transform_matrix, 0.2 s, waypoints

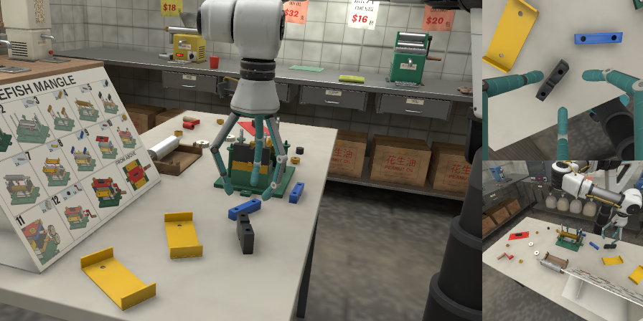R 419 -145 101, 0 0 -100, -100 -4 0, 62, tips 0 -37 200, 33 19 200, -33 19 199. Base. Camera 628 553 413, -25 -91 -34, -97 24 6
matrix: 0.039 -0.999 -0.005 0.419 -0.999 -0.039 0.000 -0.145 -0.001 0.005 -1.000 0.101; gripper: 0.062; thumb: 0.000 -0.037 0.200; index: 0.033 0.019 0.200; middle: -0.033 0.019 0.199
base: 0.000 0.000 0.000

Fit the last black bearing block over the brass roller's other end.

matrix: -0.082 -0.997 0.002 0.426 -0.997 0.082 0.002 -0.122 -0.002 -0.002 -1.000 0.077; gripper: 0.061; index: 0.032 0.019 0.200
